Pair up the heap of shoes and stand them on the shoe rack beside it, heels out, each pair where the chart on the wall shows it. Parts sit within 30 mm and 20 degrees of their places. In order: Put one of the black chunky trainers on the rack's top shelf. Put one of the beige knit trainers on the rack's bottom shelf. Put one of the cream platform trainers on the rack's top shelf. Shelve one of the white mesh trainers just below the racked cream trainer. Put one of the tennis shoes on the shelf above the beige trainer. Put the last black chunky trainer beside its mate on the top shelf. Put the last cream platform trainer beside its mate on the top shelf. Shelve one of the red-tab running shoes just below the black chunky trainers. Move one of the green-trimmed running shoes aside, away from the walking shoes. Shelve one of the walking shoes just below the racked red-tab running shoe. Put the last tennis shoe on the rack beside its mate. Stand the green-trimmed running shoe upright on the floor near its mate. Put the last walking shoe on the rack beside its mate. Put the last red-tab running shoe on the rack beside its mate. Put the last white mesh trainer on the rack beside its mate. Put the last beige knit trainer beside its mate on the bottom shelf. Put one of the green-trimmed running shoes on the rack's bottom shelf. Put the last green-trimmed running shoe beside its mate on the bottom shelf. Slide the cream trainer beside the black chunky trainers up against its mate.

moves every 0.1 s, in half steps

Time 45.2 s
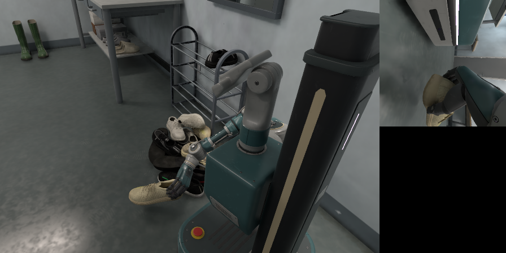C535 R481731454427567486511491401067t525498625i521581627m504579627r487576623l472575609e576652497

B517532491
B521537490
B524542488
B526547487
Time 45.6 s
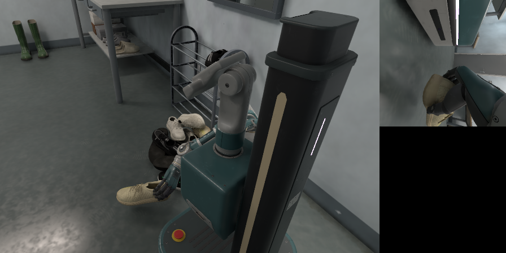C535 R468731452426567488508491401067t525498625i521581627m504579627r487576623l472575609e562652492

B528551485
B531555484
B533558483
B534561483
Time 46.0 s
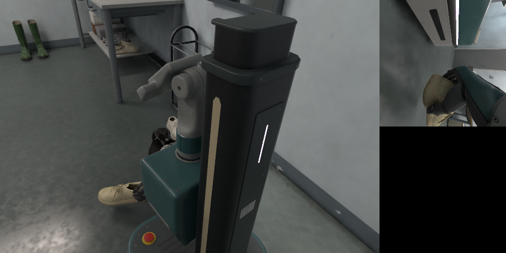C535 R446731450426567491504491400067t525498625i521581627m504579627r487576623l472575609e542652486

B535563482
B536565482
B536565482
B536565482
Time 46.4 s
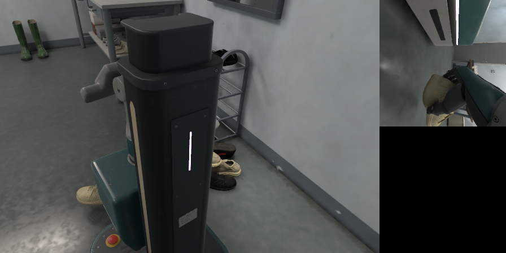C535 R416731449426567496498491400067t525498625i521581627m504579627r487576623l472575609e518652479

B536564481
B536563482
B535561483
B533559484
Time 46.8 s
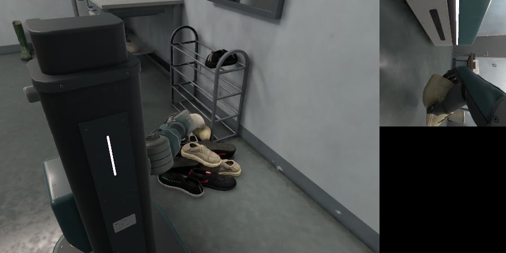C535 R394731449425567499493491401067t525498625i521581627m504579627r487576623l472575609e493652474

B531555484
B528551485
B526547486
B523543488
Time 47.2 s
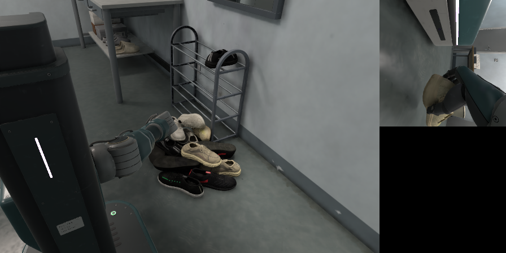C535 R373731450426567502489491401067t525498625i521581627m504579627r487576623l472575609e473652471

B520537490
B517531491
B514525492
B511520494
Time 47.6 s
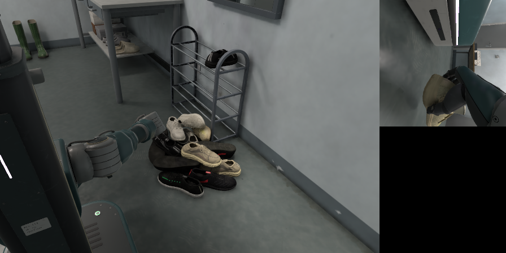C535 R359731452426567504486491401067t525498625i521581627m504579627r487576623l472575609e461652470

B507513497
B504506499
B503501499
B507499498
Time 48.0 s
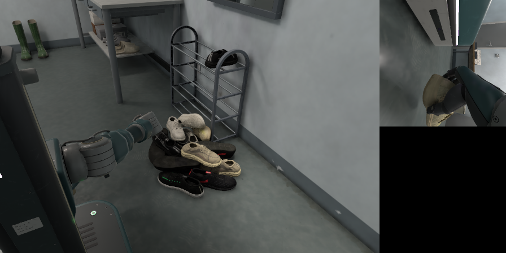C535 R356731452426567505486491401067t525498625i521581627m504579627r487576623l472575609e457652470

R500498500501500502500 B514497497
B522496495
B529496494
B535495492
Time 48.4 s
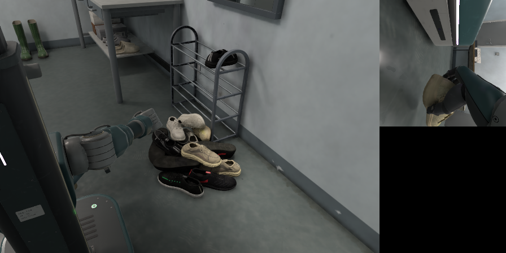C535 R354731463426566506484491402067t525498625i521581627m504579627r487576623l472575609e456652477

B541494491
B547492489
B552491488
B557490488
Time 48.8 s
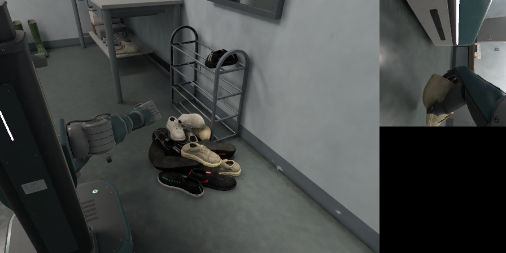C535 R351731484426566509481491402067t525498625i521581627m504579627r487576623l472575609e454652493

B560490487
B564490486
R500498497 B567489485
B569488485
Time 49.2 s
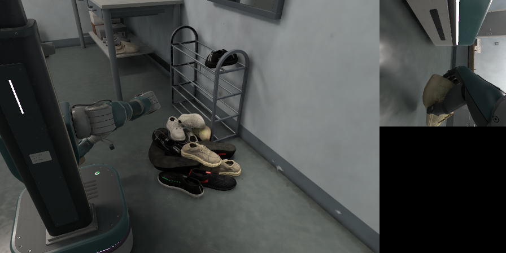C535 R348731512426566512477491403067t525498625i521581627m504579627r487576623l472575609e451652517

B571487484
R500498500 B572487484
B572488484
B571488484
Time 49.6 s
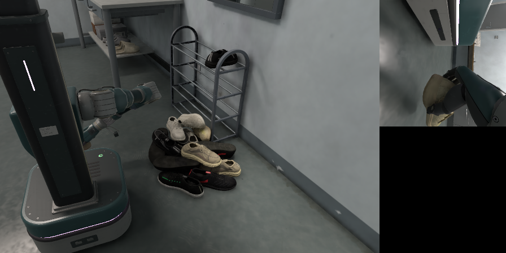C535 R346731544427566515472491404067t525498625i521581627m504579627r487576623l472575609e449652544

B570488484
B568488485
B565489486
B562490486
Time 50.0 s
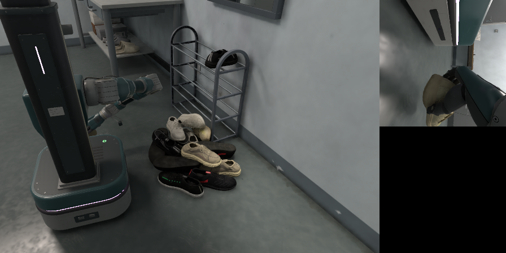C535 R346731573428566518468491406067t525498625i521581627m504579627r487576623l472575609e449652570

B559491487
B555491488
B549491489
B544492490
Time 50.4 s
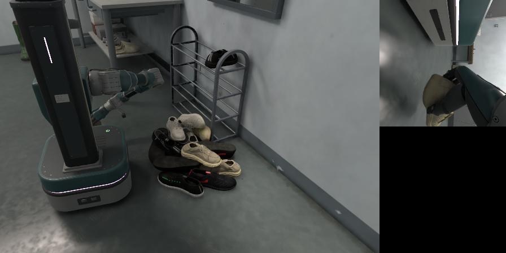C535 R346731595428567520465491407067t525498625i521581627m504579627r487576623l472575609e449652590

B538494491
B532495493
B525496494
B518497496
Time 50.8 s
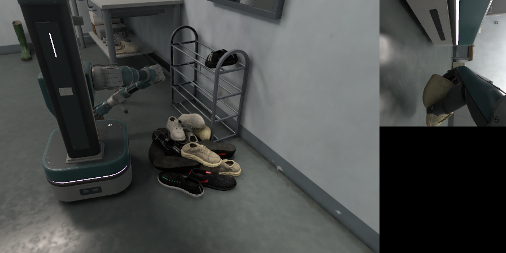C535 R347731610429566522463491408067t525498625i521581627m504579627r487576623l472575609e450652603

B511498497
B505499499
hold
hold
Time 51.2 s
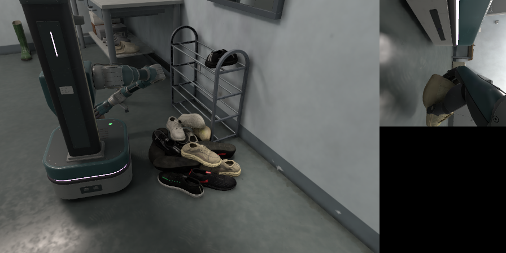C535 R348731612429566523463491408067t525498625i521581627m504579627r487576623l472575609e450652605

R521502516503526500500
R542508533506552498500
R558510543507564497500
R562508545507566497500
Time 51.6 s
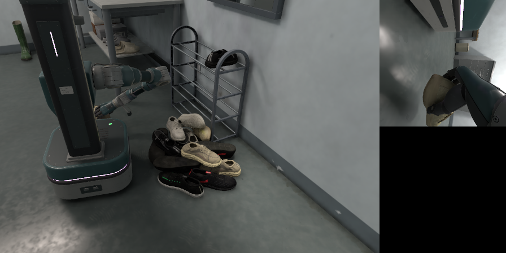C535 R357733620443567548433495426067t524498625i521581627m504579627r487576623l473576609e459652598

R567508548506566498500
R571508550506566498500
R578510552507566497500
R582510554509568495500
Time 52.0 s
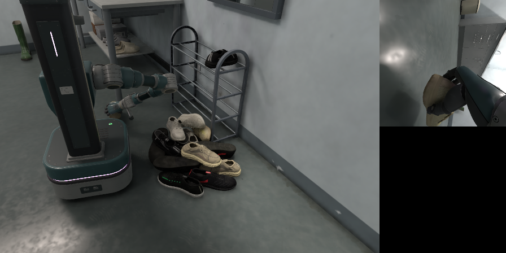C535 R374735632474566570406500465067t524498625i521581627m504579627r487576623l473576609e470657584

R585510555509568495500
R585508555507566497500e517534445
R585510555507566497500e507528464
R584510553509566495500
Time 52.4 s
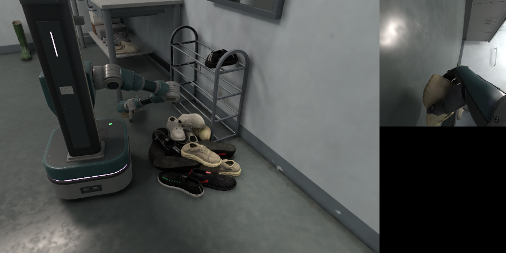C535 R393738643512563577401504512067t524498625i521581627m504579627r487576623l473576609e475664573

R581512550509568495500
R580514548509568495500
R575516545509566495500
R571516540508566494500
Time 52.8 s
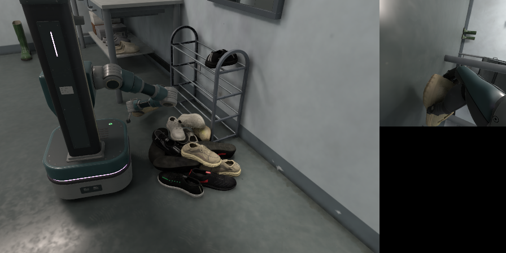C535 R411741652548559565418505557067t524498625i521581627m504579627r487576623l473576609e471671571

R565518535508566494500e458546511
R555518530508560494500
R532510518506538495500
R512502506
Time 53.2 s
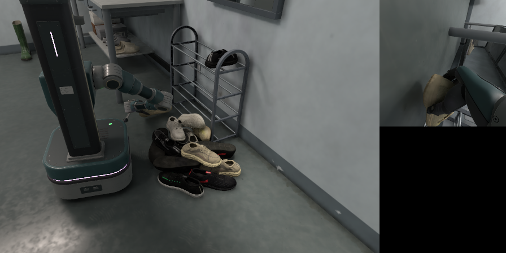C535 R422744657569555547442504581067t524498625i521581627m504579627r487576623l473576609e464679573

R500498500502502499500
hold
R504498502
R531498516503500495500
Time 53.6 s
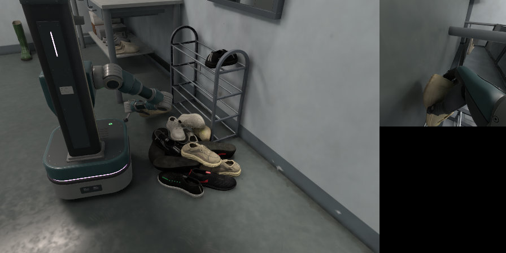C535 R423744657569555546442504582067t524498625i521581627m504579627r487576623l473576609e464679572

R564500531505502493500
R583500539508502494500
R587500540507502497500
R588500542505500496500
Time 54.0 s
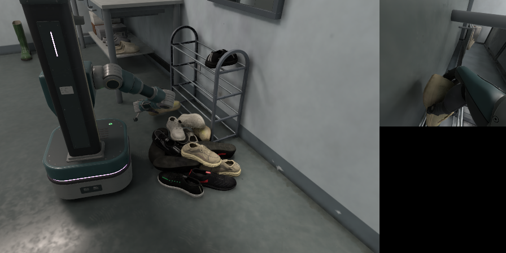C535 R440745665572551547444502583067t524498625i521581627m504579627r487576623l473576609e467675572

R586498546
R585498547e510478510
R583500546
R581498545
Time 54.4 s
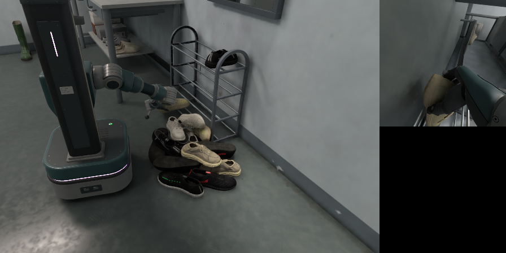C535 R458745675572550548444502583067t524498625i521581627m504579627r487576623l473576609e470671573

R575498542
R570498539
R563498534
R552498530
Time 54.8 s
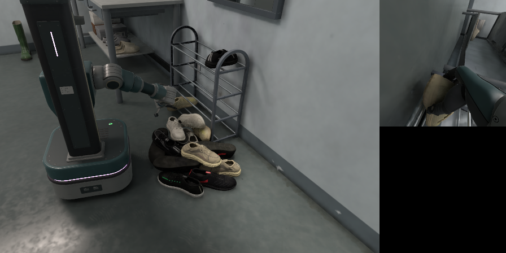C535 R473745683572550548444502583067t524498625i521581627m504579627r487576623l473576609e469671575

R545498528
R539498523
R535500518500500500500
R522508511498500504500
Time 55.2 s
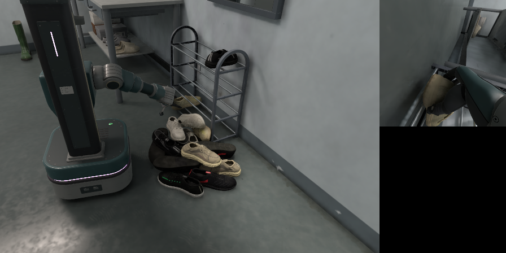C535 R481746687571551548444502583067t524498625i521581627m504579627r487576623l473576609e467672577

R508514504497500505500
R500510500
hold
R499500498500500500500
hold
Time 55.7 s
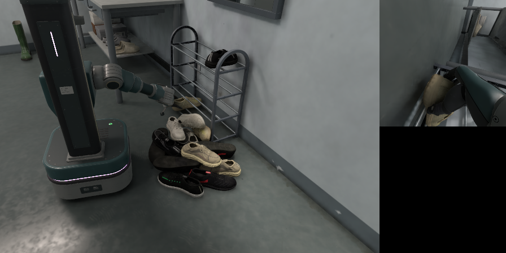C535 R481747688570554547444501583067t524498625i521581627m504579627r487576623l473576609e465673578

hold
Rt492510502i500508500m500508500r500508500l500507500
Rt490488497i500514499m500517500r500519500l503505500
Rt491489497i500517498m501519500r501519500l502505500
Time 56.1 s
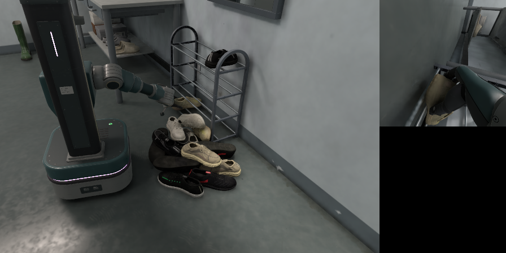C535 R481748687570554547444501583082t516494625i521592627m504591627r486589623l474581609e465673578

Rt496486496i500512498m500515499r500518498l501504500
Rt497495498i500501499m500502499r500504499l500504500
R500498500t497500500m500495499r500498499l500504500
Rt497502501i500496500m500494499r501495500l499505499
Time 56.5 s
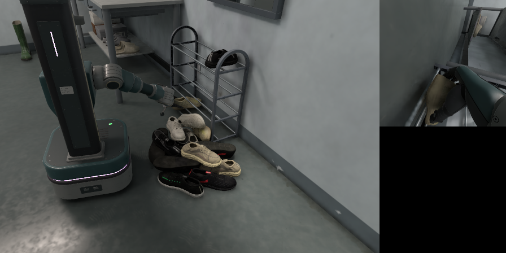C535 R481748688570554547444502583094t512487622i521596626m504595626r487596622l474587609e465673578

Ri500497500l499505499
Rr500498500l499505499
Rl499504499
Rl499504499
hold
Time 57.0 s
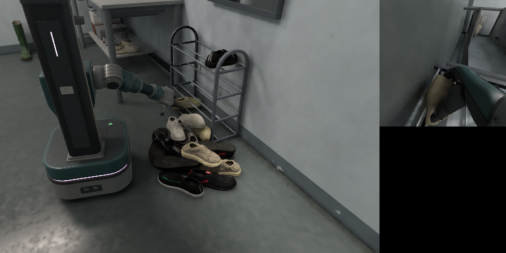C535 R481748688570554547444502583091t511488623i521594626m504594625r487594622l473593608e465673578

hold
hold
R502496499
hold
hold
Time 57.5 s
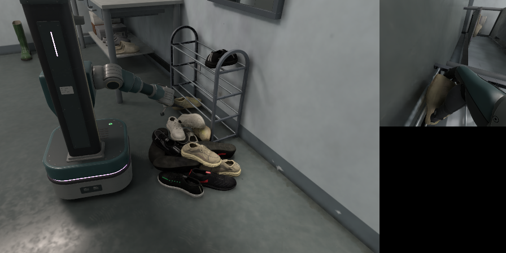C535 R482748687570554547444502583090t511488623i521594626m504594625r487594622l472595607e465673578

R500496500
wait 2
R477488488t504501501i500508500m500511500r500510500l500508496
R455478472
R440472461i500507499r500508499e531470485
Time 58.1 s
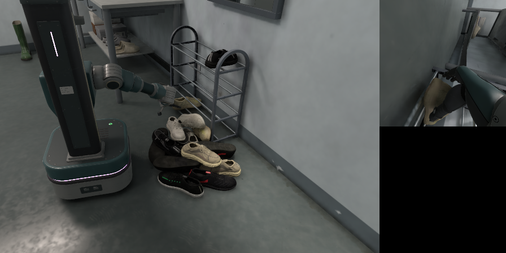C535 R477746685570554547444502583096t514489623i521601626m504602626r487602622l472601604e468671576

R438468458498502501500i500503499
R444450453497512505500
R454432447493520508500
R470412444485526510500
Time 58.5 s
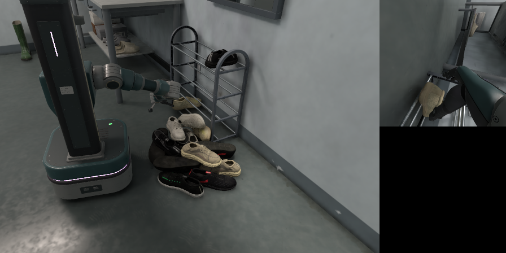C535 R464734673572558538451502587096t515489623i521602625m504604625r487605621l472603603e475662573

R482402440476526514500
R485394440471520518500
R483394441466510522500
R477392446463496525500
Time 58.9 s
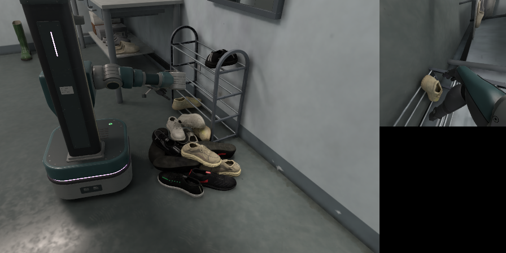C535 R460714659566574516460516590096t515489623i521602625m504604625r487605621l472603603e483645569

R473392450462484526500
R465400454466470528500
R460410460471460528500
R458426467477452526500
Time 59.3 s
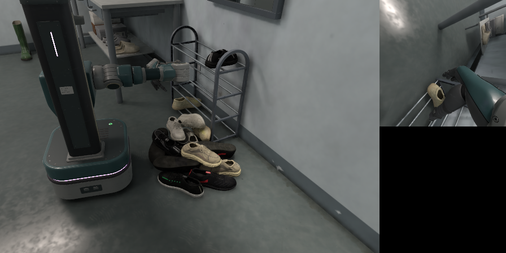C535 R452695649548587511436526573096t515489623i521602625m504604625r487605621l472603603e488630562

R459442471485448523500
R460460473491446520500
R462472479497448518500
R476484489499466511500
